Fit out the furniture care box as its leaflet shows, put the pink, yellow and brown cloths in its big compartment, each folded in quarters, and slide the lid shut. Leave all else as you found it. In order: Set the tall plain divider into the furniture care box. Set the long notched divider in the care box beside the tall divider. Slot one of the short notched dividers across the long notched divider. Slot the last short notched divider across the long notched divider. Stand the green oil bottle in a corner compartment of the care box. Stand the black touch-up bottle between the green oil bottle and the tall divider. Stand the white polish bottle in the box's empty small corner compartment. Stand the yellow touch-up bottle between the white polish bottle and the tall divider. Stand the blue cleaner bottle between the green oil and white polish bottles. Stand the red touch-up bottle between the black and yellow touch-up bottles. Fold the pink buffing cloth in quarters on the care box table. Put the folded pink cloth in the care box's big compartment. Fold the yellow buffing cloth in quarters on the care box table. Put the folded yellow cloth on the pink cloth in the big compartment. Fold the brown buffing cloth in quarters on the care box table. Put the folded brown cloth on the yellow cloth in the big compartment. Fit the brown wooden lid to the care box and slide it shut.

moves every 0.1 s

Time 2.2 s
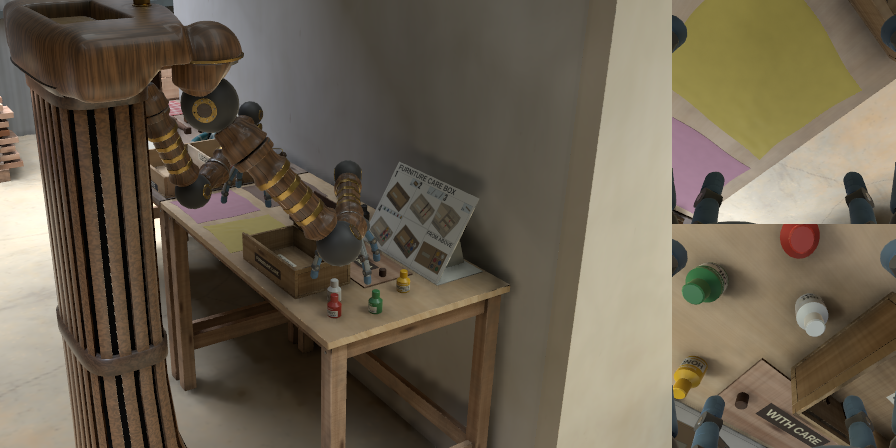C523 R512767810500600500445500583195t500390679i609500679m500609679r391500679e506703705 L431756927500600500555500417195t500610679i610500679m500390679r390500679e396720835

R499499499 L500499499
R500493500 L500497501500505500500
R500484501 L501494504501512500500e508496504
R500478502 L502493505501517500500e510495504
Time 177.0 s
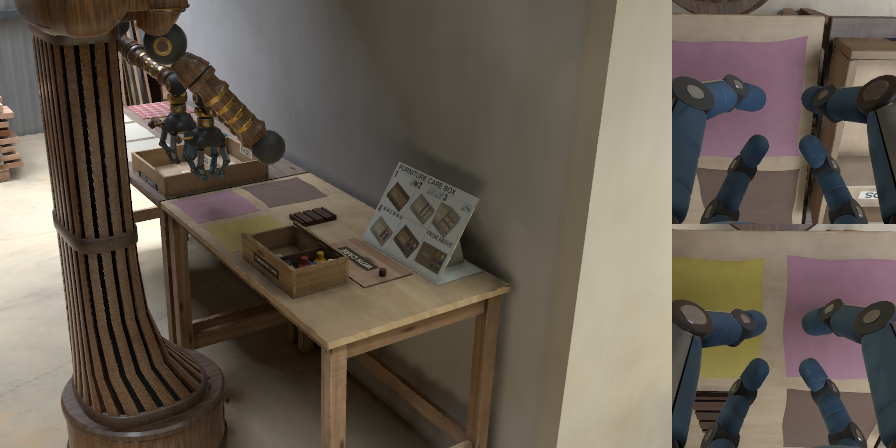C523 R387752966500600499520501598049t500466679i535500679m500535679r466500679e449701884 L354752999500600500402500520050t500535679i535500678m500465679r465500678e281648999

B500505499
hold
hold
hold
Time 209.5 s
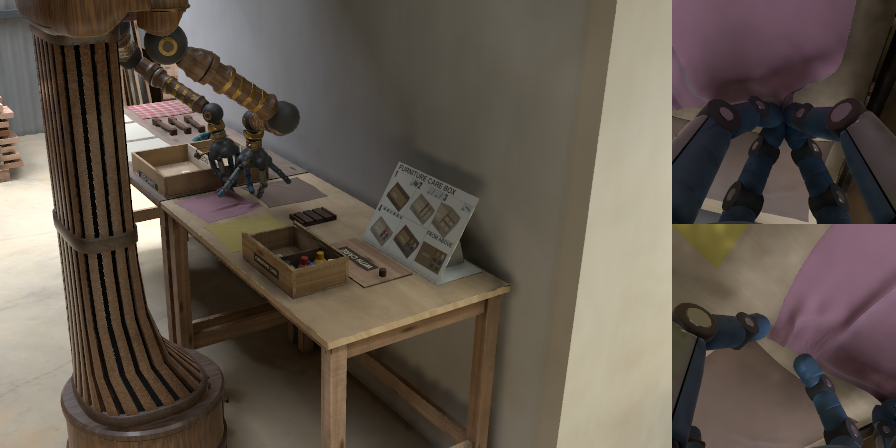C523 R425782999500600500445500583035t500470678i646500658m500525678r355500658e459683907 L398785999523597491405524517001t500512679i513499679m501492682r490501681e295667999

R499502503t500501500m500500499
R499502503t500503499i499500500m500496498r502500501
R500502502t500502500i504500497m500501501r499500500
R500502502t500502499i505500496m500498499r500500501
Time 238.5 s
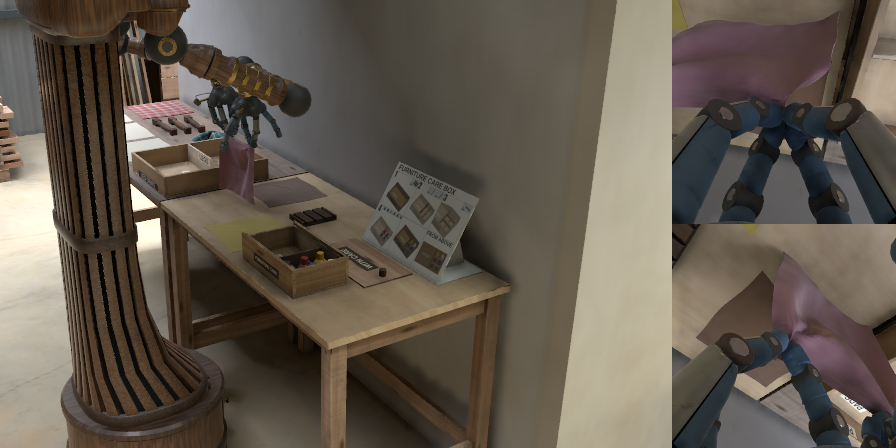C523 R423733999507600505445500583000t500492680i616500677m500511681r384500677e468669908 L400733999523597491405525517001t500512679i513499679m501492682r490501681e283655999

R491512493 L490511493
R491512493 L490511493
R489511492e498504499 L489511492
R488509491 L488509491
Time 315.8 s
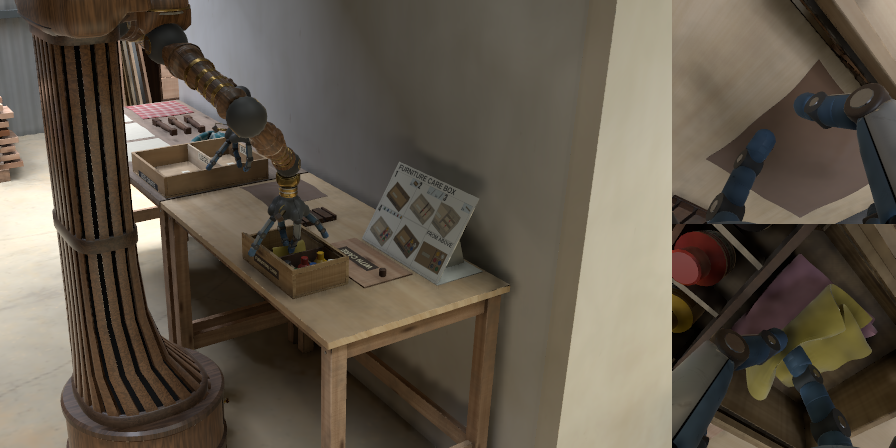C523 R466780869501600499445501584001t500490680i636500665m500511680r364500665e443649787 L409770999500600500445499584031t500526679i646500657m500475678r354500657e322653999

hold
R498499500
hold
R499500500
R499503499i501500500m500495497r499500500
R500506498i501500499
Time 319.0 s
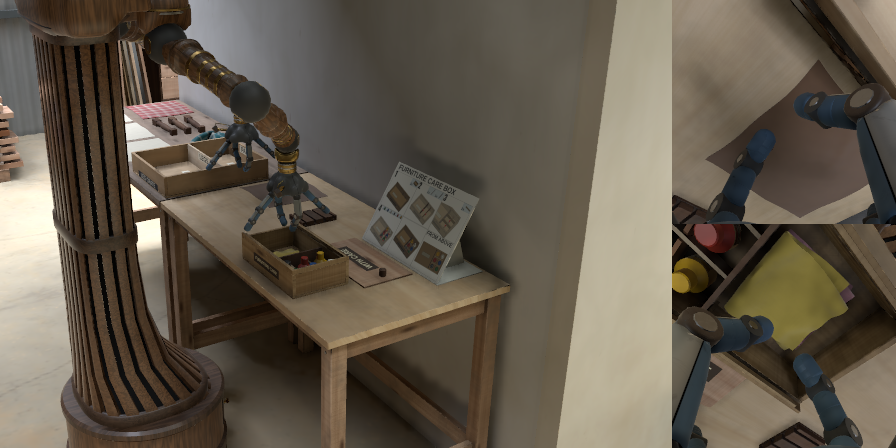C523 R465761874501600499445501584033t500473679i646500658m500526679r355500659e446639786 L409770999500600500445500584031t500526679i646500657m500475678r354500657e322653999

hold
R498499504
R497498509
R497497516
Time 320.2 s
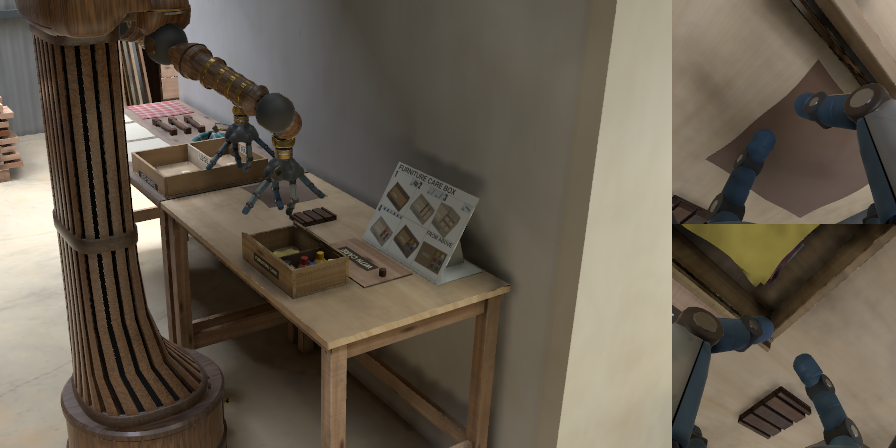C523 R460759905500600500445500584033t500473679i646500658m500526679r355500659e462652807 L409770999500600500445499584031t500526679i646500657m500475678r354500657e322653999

R492500539
R492500539
R491501538
R492501539
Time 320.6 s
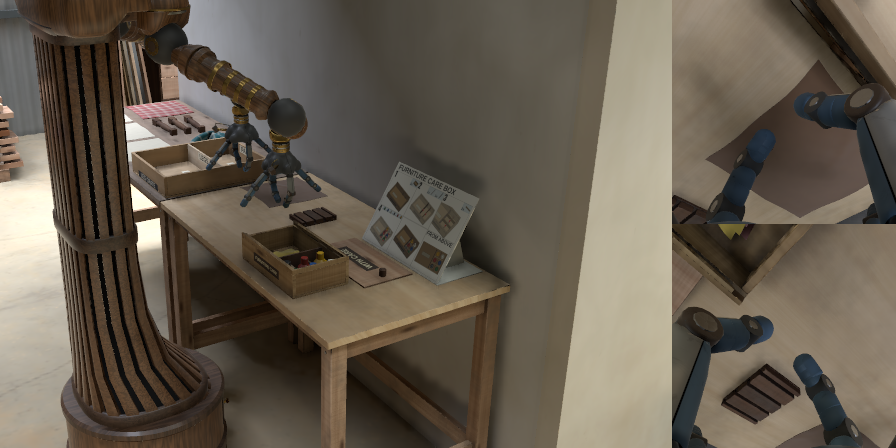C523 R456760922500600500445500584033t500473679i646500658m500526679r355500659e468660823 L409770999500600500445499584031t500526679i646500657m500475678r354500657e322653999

R492501538
R491502538
R491503538
R491503539e508511541
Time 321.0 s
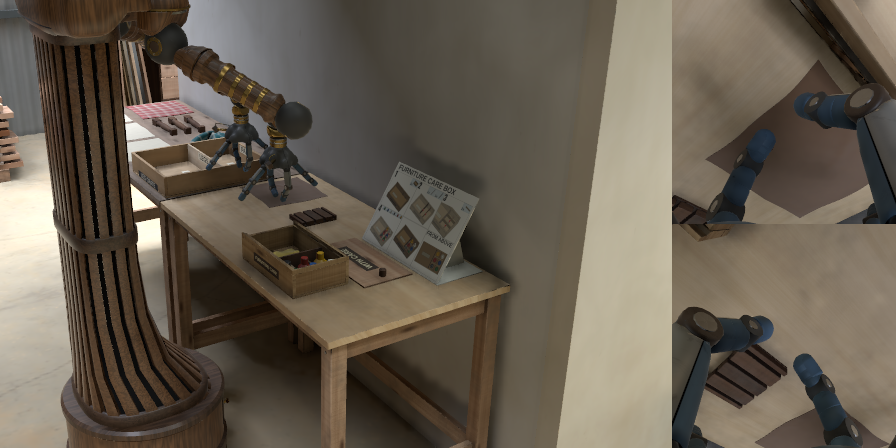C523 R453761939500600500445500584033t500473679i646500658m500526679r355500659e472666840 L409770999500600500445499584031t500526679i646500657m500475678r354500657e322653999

R491503539e507510541
R491504538e504510540
R492504537
R492504537
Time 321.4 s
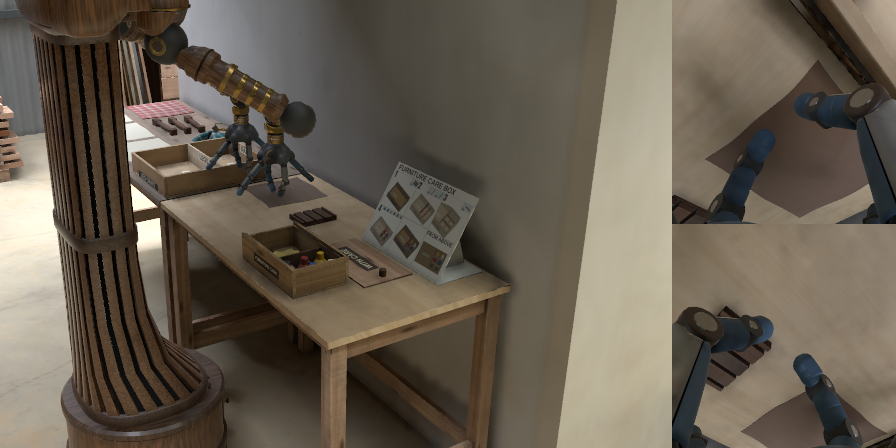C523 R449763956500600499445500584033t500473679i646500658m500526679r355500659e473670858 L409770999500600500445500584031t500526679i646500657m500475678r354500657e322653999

R492505537
R491505536 L500501500
R492506535 L502503501
R493506535501500500500 L504505503
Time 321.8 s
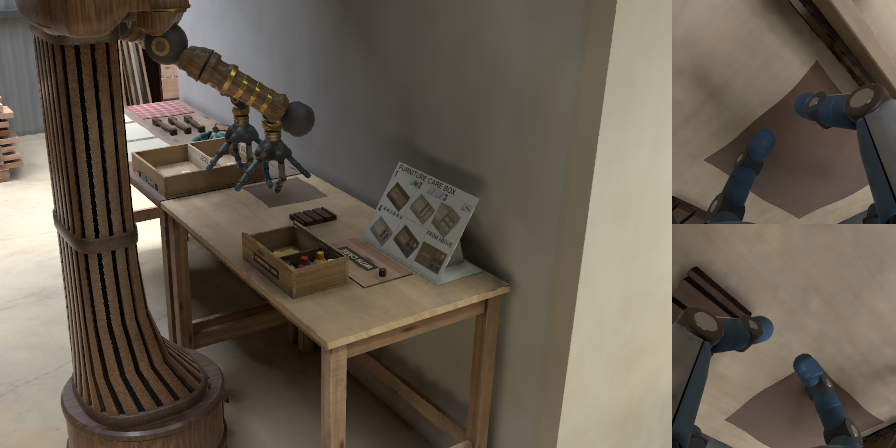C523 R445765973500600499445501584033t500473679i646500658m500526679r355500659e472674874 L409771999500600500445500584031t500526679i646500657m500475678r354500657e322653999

R492506535e495504537 L505507504
R492508537e494503539 L506511505500499500500
R492510539e491505540 L507514506
R491513539e488506540 L506515505
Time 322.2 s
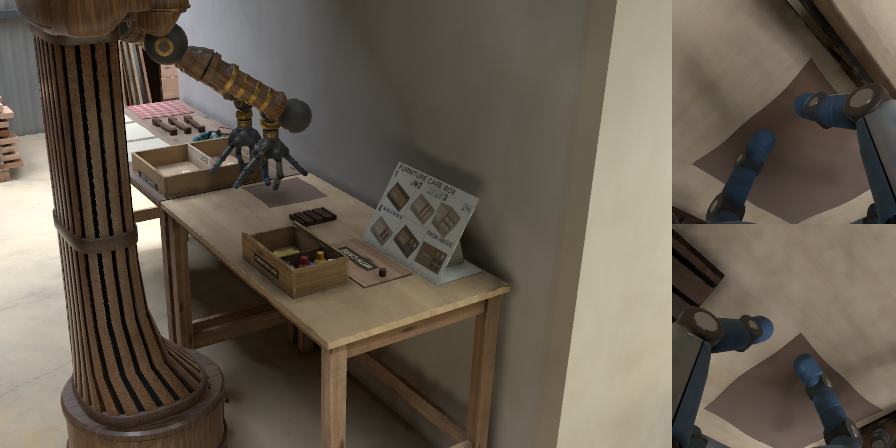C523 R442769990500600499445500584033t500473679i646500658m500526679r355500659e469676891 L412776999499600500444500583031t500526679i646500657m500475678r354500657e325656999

R491516538e486506540 L505516503
R492519535e484507537 L503516501
R494521530e483507532 L502516501
R496523521e484508524 L502517500
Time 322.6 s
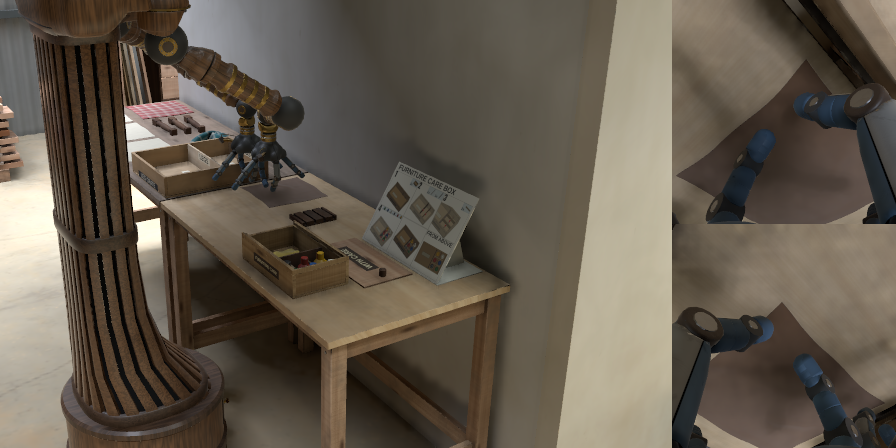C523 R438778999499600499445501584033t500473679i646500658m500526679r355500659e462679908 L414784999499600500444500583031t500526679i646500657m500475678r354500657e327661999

R497526513e485509517 L502518499
R499527507e487510512 L501516499
R500525503e488509508 L500512499
R499519500e491507505 L500508498
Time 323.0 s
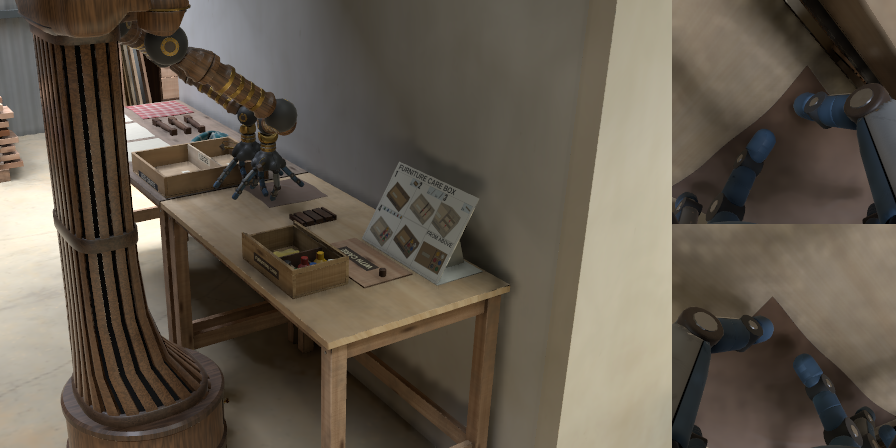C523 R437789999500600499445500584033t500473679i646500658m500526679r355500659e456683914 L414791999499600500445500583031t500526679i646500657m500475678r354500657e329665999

R500511499 L500505499
R500505499
hold
hold
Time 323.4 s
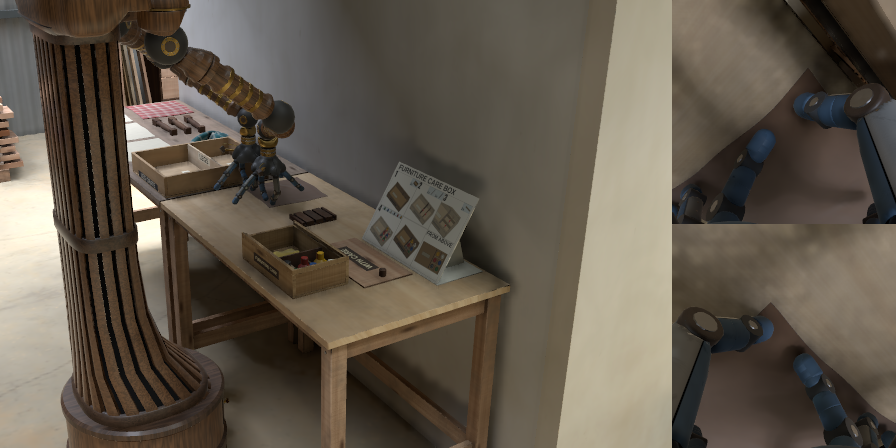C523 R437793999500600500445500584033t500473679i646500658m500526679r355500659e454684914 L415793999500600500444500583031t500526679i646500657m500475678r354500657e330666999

hold
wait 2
R500499497
hold
R500499498
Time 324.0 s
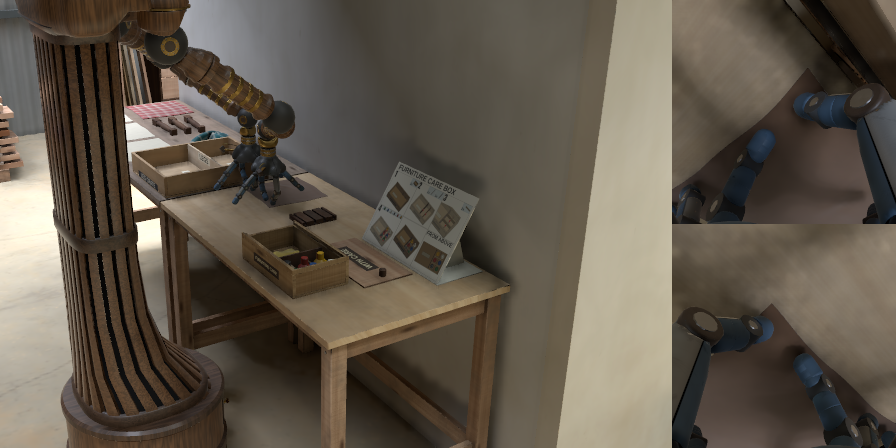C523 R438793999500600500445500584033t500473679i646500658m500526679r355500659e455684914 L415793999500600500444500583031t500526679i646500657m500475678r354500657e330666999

hold
hold
R500501499 L499501499
R500503499 L499504499
R499502498 L500505498
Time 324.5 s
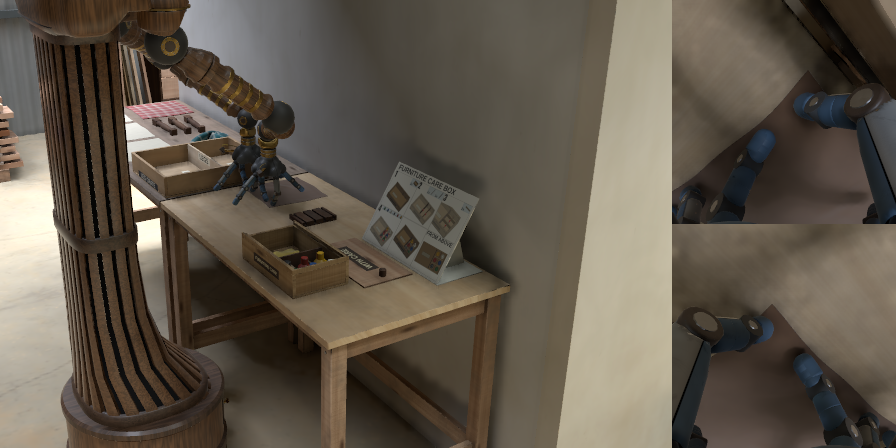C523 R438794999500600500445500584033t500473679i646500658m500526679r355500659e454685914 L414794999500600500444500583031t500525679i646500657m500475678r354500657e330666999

R499500498 L500503498
hold
R500500499 Lm500499501
L500501499m499498501
Lt500501501
R500500499 L499500499
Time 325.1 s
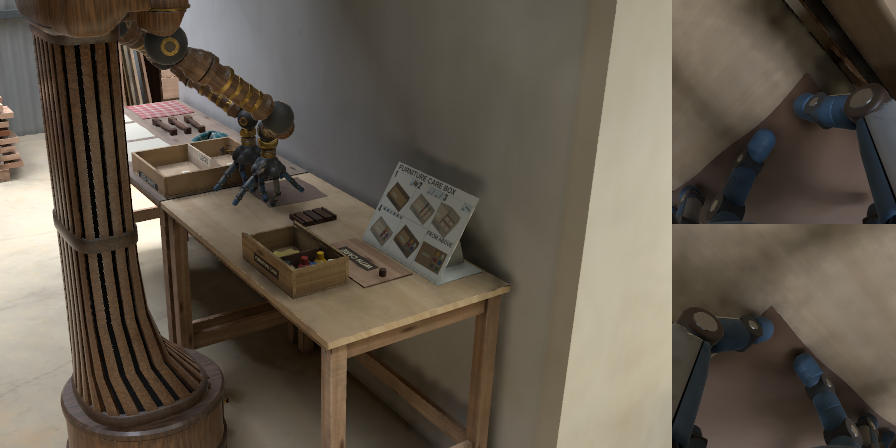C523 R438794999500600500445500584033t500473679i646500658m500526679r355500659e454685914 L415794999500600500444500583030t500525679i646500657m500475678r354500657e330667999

hold
R499500498 Lm500498501
L500501498
R500501498 Lt500502500
Lm500497501
Rt500499500 Lt500502501
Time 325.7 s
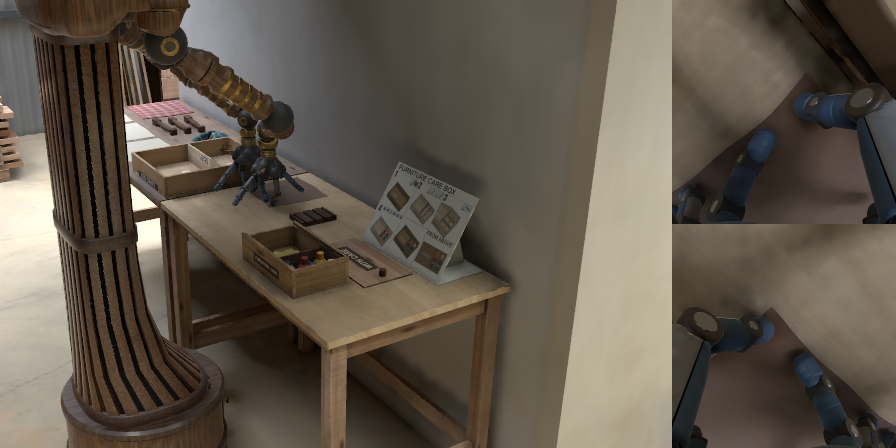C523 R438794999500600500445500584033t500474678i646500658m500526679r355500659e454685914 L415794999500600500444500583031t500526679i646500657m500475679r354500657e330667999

hold
Lm500497502
Rm500501501
hold
R499500499t500504501m500496501 Lt500496501m500504501
R499500500 L500500498t500495500m500504500
R499501500t500505500m500495500 L500501497t500494500m500505500
R499501500500501500500t500506500m500494500 L500501497t500494500m500506500
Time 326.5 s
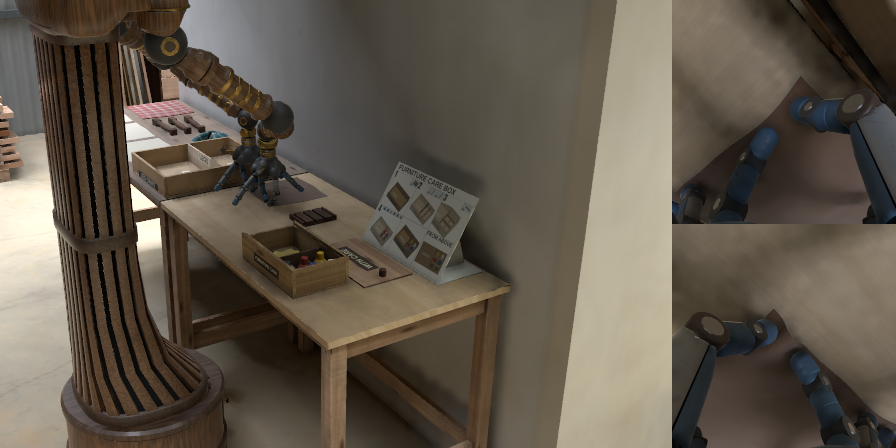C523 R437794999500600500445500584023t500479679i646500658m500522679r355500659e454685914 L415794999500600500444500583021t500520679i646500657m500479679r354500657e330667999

Rt500505500m500494500 L500500498t500495500m500505500
R499501499500500500500t500505500m500494500 L500501498t500494500m500506500
R499501499t500506500m500499499 L500501498t500494499m500507499
R500501499t500506500 L500501498t500494499m500501499
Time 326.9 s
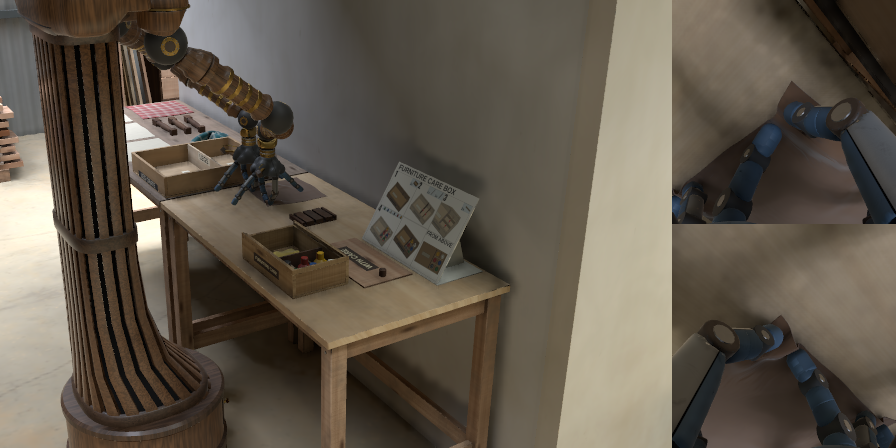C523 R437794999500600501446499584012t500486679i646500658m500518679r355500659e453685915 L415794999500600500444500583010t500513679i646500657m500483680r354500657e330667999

R500500500t500506499 L500501498t500495500
R499500500t500505500 L500501498t500494500
R499501500t500505500 L500500497t500498498i499500501m500506498r501500501
R499500500t500505500 L501501496t500495496i495500504m500513495r504500504
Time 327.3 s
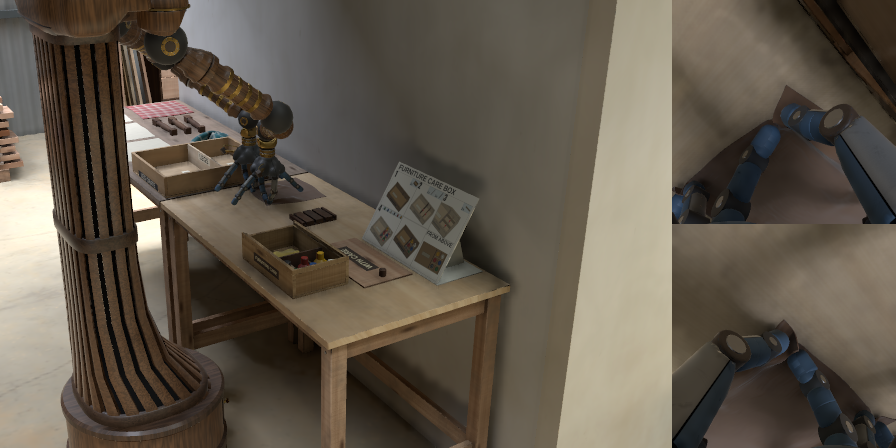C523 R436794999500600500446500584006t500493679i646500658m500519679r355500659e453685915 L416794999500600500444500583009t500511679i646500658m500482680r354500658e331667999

R498500501t500506501 L501501496t500494495i493500506m500514494r507500506
Rm500498499 Lt500493496i492500506r509500507
Rt500503497i496500503m500492497r501500501 L500500498i492500506r510500508
Rt500504495i492500506m500489496r506500505 Li492500506r506500505
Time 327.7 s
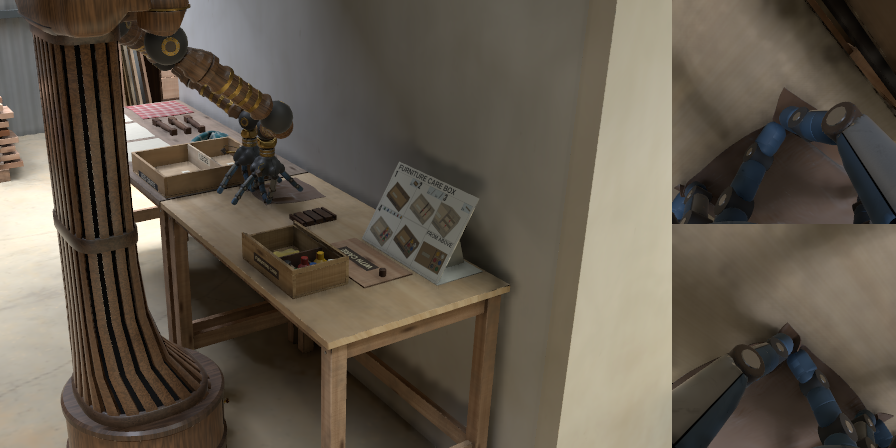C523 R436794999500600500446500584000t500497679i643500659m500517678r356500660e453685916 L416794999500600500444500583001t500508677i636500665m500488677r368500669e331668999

R499500500i492500506m500490496r510500508 Li492500505r503500502
Ri492500506 L500500499i492500505r502500501
Ri492500506r508500506 Li492500505r502500501
R499500498i492500505r508500505 Li492500505r504500502
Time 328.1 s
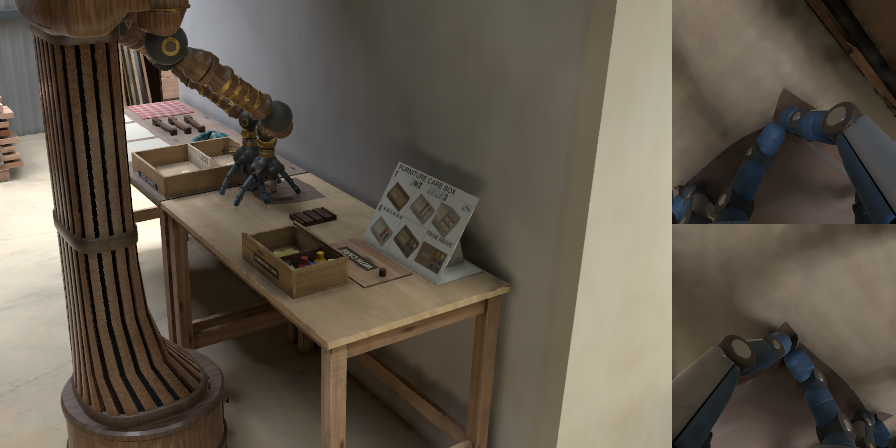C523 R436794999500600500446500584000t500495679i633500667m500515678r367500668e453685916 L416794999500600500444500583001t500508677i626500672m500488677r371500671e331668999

Ri492500505r508500505 Li491500505r505500503
Ri492500505r507500504 Li493500504r505500503
Ri493500504r507500504 Li495500502r505500502
Ri493500504r506500503 Li497500501r503500501
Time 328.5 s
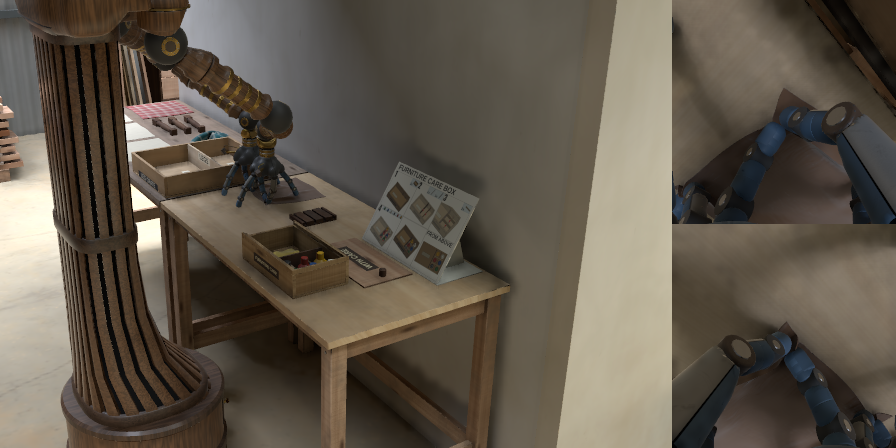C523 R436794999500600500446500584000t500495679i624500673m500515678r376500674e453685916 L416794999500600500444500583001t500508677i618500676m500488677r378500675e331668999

Ri493500504r505500503 Li497500501r503500501
Ri494500503r504500502 Lr505500502
Ri495500503r504500501 Lr505500502
Rr502500501 Lr504500502
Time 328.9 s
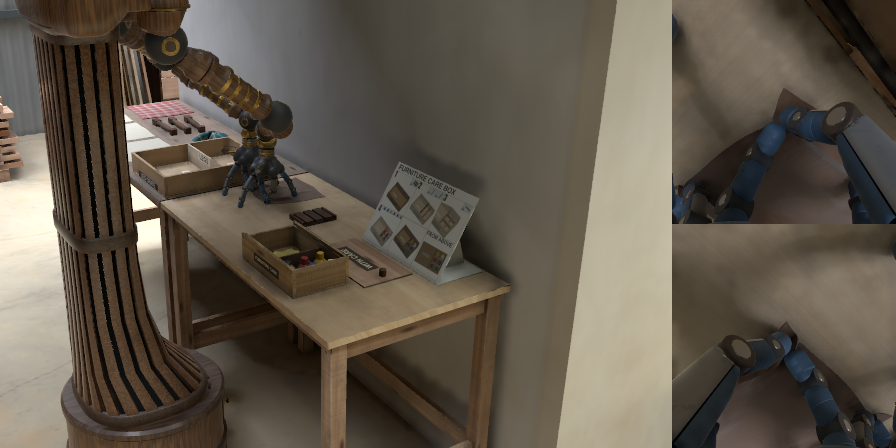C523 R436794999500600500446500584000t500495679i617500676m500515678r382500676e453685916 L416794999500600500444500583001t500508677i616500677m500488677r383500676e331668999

Rr503500501
hold
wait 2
R500496499 L500496498
R500492498 L499492498
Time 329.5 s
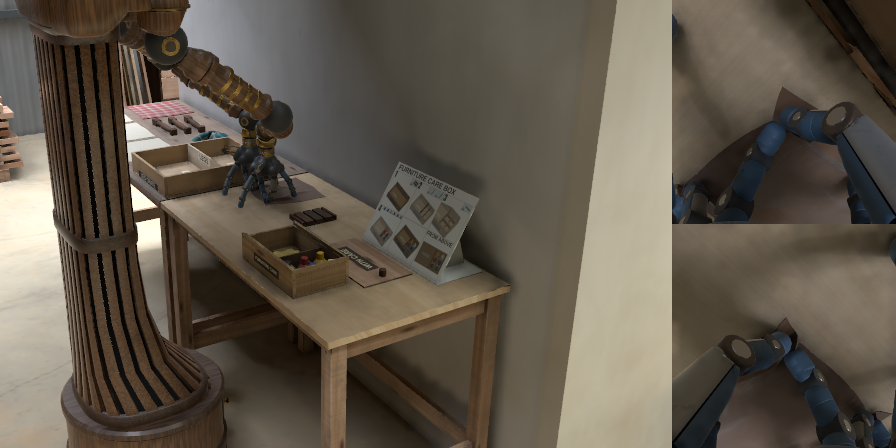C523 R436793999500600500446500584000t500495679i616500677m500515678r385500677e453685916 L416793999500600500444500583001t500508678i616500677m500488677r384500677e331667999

R500485498 L498486498
R500481497 L497480497
R500479496 L497478497
R500481496 L497480497
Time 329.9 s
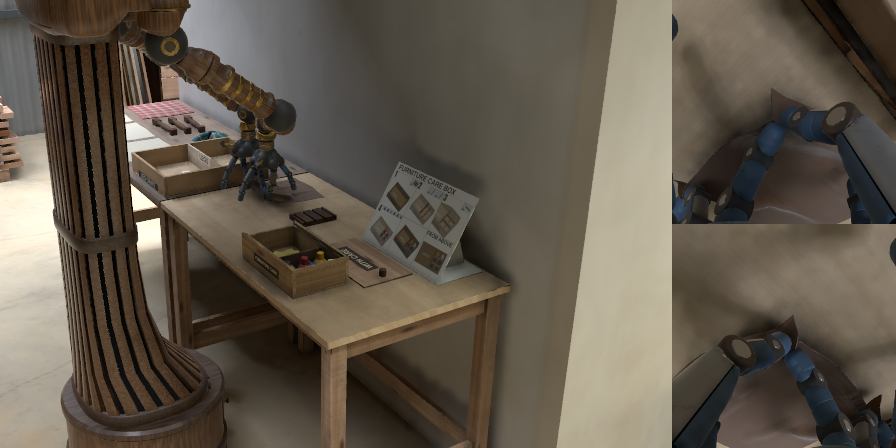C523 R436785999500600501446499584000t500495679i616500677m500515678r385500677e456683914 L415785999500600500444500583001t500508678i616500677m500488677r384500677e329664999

R500488497 L498488497
hold
L500499499
hold
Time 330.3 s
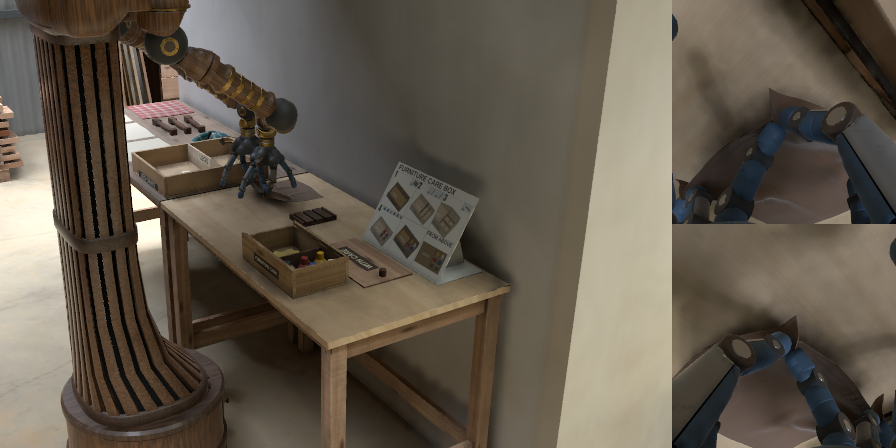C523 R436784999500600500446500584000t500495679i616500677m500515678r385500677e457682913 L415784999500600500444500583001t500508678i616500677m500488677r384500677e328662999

hold
hold
R499496497 L498496497
R498494495 L497494496
R496490492 L495490494
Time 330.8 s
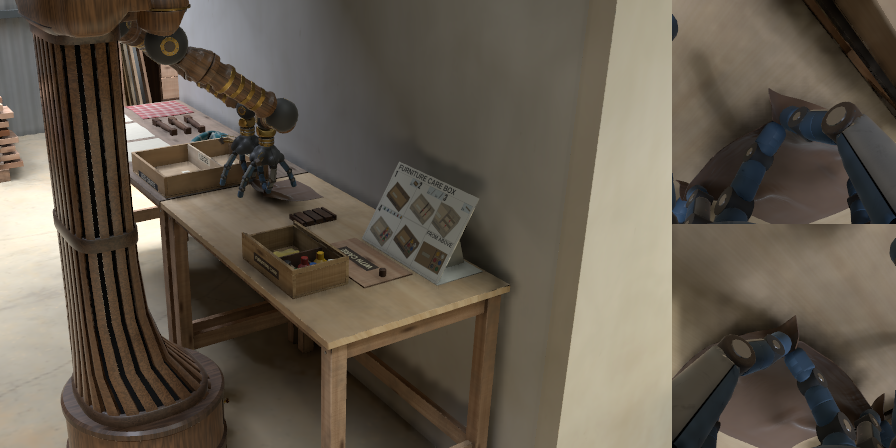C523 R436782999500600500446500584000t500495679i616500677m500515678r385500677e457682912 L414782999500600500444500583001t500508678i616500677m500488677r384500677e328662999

R494487489e507495494 L493486491
R492482486 L491482487e497490505
R491479484 L490479485
R490479483 L489478484
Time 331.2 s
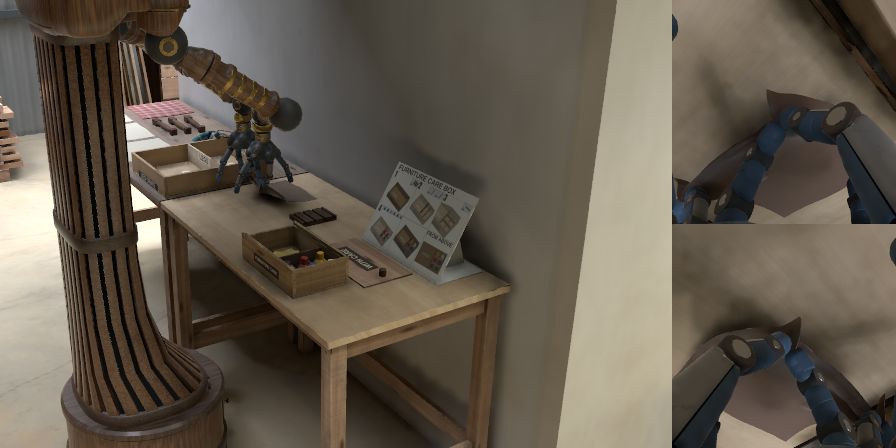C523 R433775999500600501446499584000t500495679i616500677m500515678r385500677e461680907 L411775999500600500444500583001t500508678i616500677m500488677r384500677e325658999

R491480482 L489479483
R490480482 L489480483
R490480482 L489480483
R490481481 L490480482
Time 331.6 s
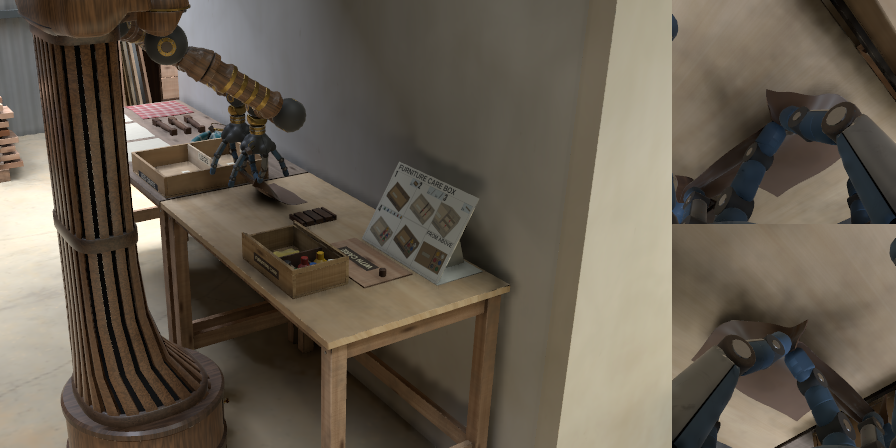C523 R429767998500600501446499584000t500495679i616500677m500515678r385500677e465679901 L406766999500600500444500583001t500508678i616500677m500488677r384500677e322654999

R490481481e507493490 L489481481
R491481480 L489481481
R491481480 L489482481
R490482479 L490482480
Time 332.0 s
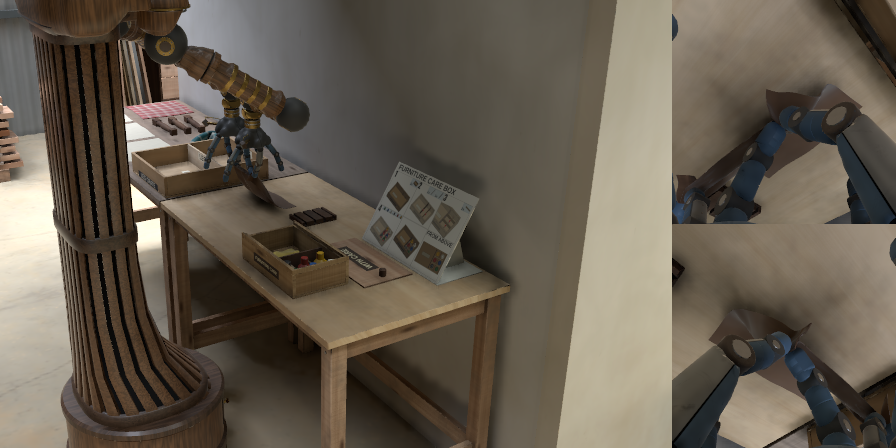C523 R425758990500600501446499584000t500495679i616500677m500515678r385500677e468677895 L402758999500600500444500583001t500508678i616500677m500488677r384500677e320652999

R490482479 L490482479e503494502
R490483479499499500500 L490482479e503494502
R490483479 L490483479e504496501
R489483479 L489483479e503497501
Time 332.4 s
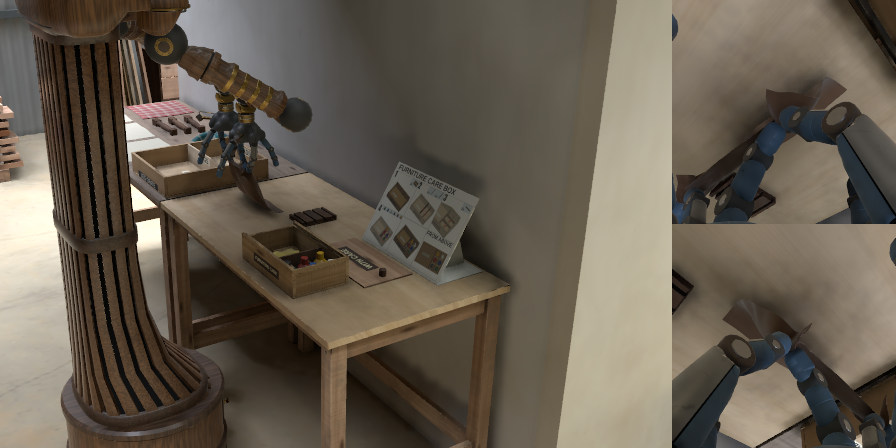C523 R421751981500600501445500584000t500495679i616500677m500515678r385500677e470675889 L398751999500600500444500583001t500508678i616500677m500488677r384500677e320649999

R489483479 L489483479e504497501
R489484479 L488484479
R489485479 L488485479
R488485479 L488485479
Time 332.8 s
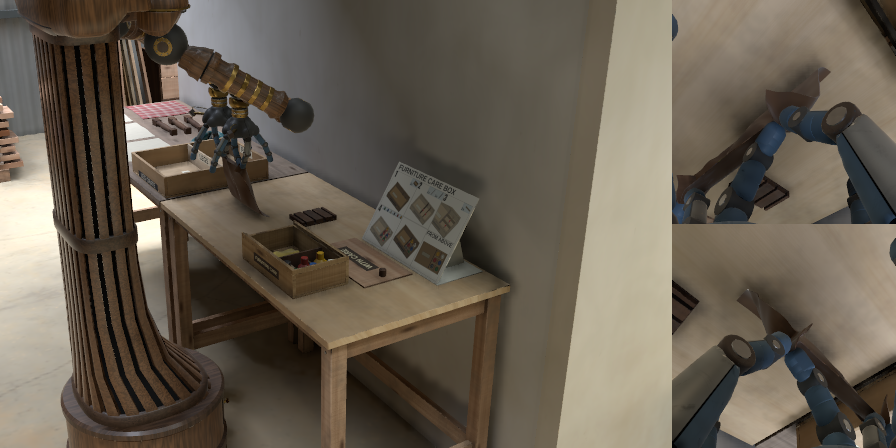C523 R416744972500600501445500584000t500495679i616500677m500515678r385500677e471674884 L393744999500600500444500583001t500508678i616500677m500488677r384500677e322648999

R487485478 L487485478
R487486478 L486485478
R486486479 L486486478
R485486479e503496494 L486486479
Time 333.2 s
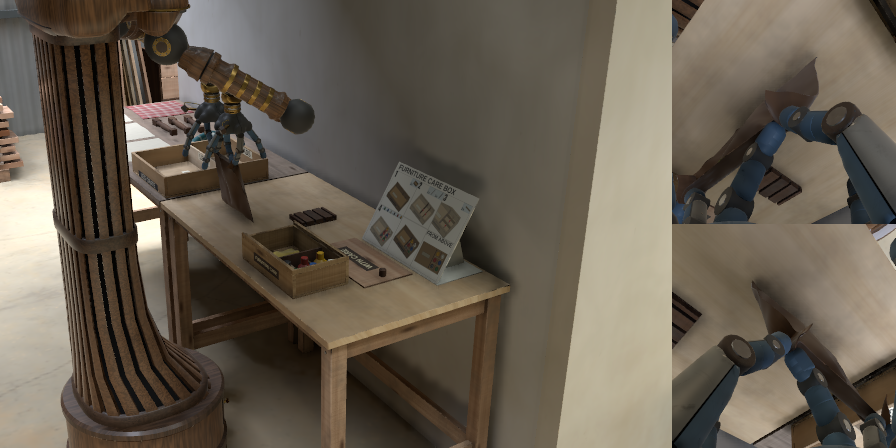C523 R411738963500600501445499584000t500495679i616500677m500515678r385500677e472674879 L387737998500600500444500583001t500508678i616500677m500488677r384500677e324649999

R485486480 L486486480
R486488484 L486488484
R488490487 L488491487
R491493491e503494501 L491493491
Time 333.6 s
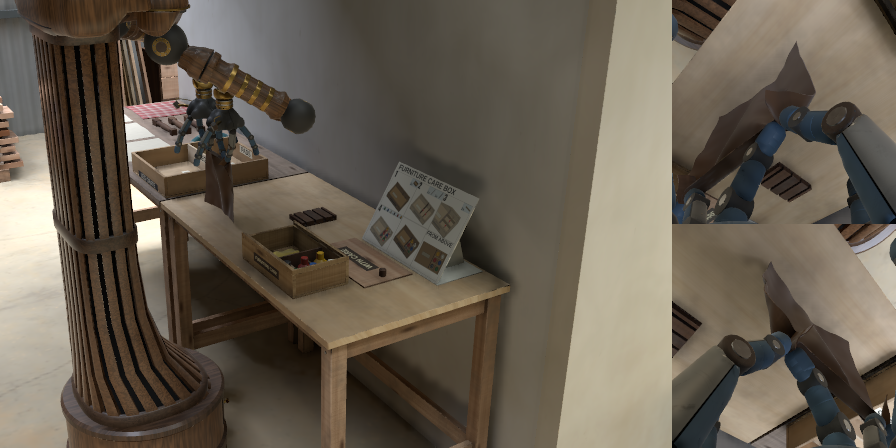C523 R405732956500600501445500584000t500495679i616500677m500515678r385500677e473673878 L382732992500600500444500583001t500508678i616500677m500488678r384500677e326650999

R495496494e506489503 L495495494
R498498497e505492502
L499500498
hold
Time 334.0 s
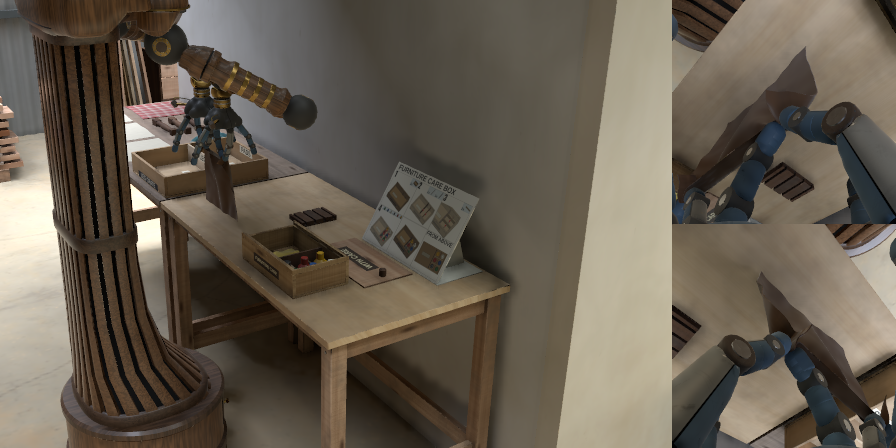C523 R404731955500600500445500584000t500495679i616500677m500515678r385500677e474671879 L381731990500600500444500583001t500508678i616500677m500488677r384500677e326650999

hold
hold
L499499499
hold
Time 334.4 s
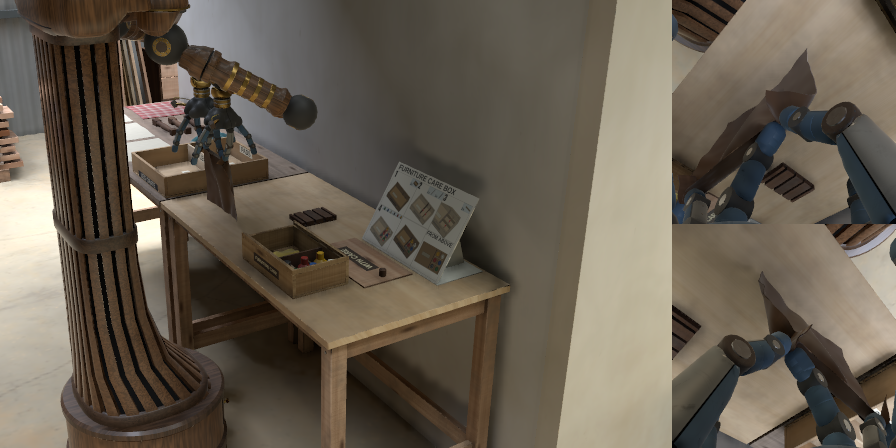C523 R404731955500600500445500584000t500495679i616500677m500515678r385500677e474671879 L381731990500600500444500583001t500508678i616500677m500488677r384500677e326650999

L499499499
hold
hold
L499500499
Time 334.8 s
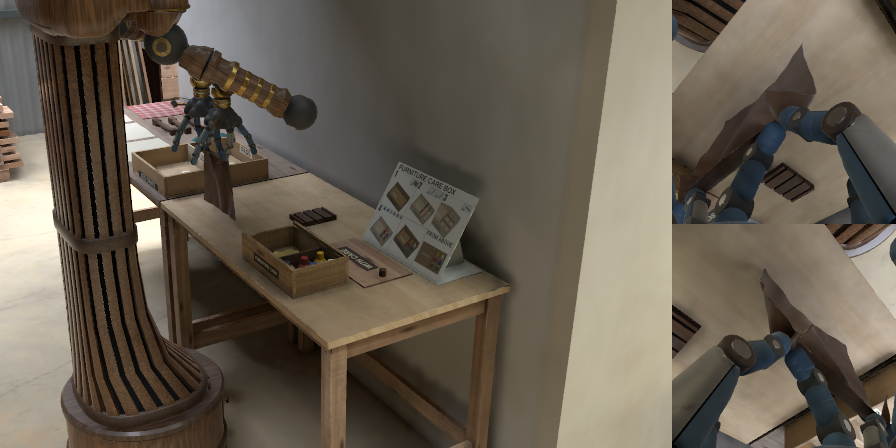C523 R404731955500600500445500584000t500495679i616500677m500515678r385500677e474671879 L381731990500600500444500583001t500508678i616500677m500488677r384500677e326650999

hold
hold
L499499499500500499500
hold
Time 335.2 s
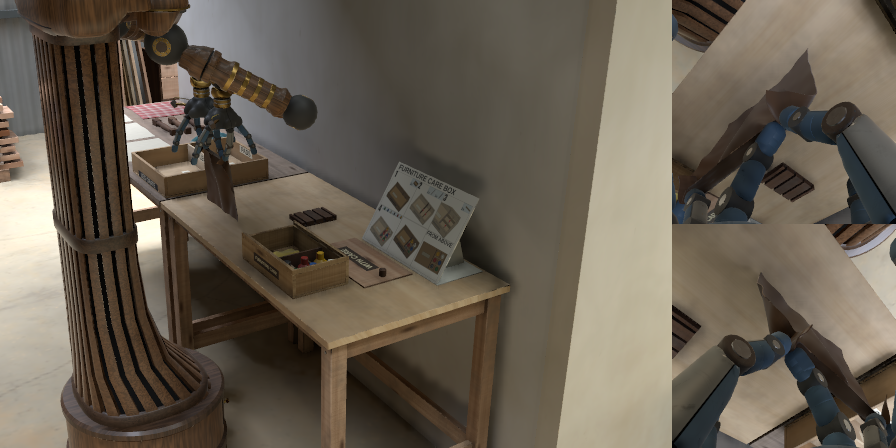C523 R404731955500600500445500584000t500495679i616500677m500515678r385500677e474671879 L381731990500600500444500583001t500508678i616500677m500488678r384500677e326650999

L499499499500500500500
hold
L500500499
hold
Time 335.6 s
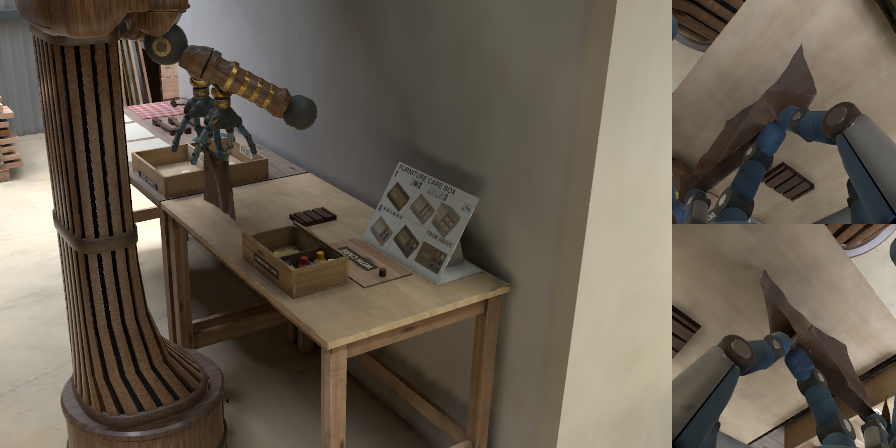C523 R404731955500600500445500584000t500495679i616500677m500515678r385500677e474671879 L380731990500600500444500583001t500508678i616500677m500488678r384500677e326650999

hold
hold
hold
hold
